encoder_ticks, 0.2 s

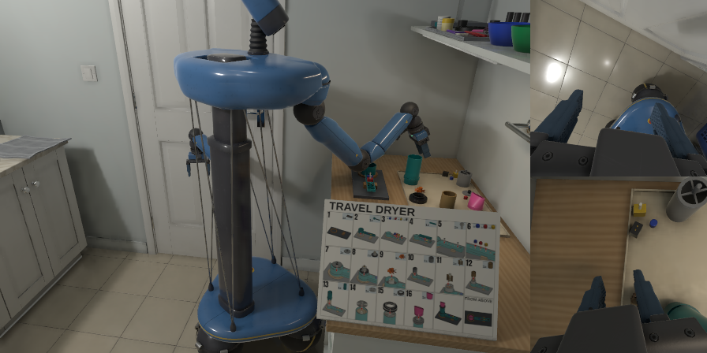R joints 12 41 89 -11 -104 20, 683 -389 927, 38 -27 -89, -60 -80 -1, 40. L joints 90 0 110 0 -110 -37, 80 564 690, 0 0 -100, 80 -60 0, 94. Torso joints 538. Base. Camera -923 -1092 1547, 61 67 -42, 74 -67 0
2188,2510,3063,1925,866,2272,40,3072,2048,3299,2048,797,1624,94,538,0,0,2048

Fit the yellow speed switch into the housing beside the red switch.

2234,2592,2883,1921,952,2298,40,3072,2048,3299,2048,797,1624,94,538,0,0,2048
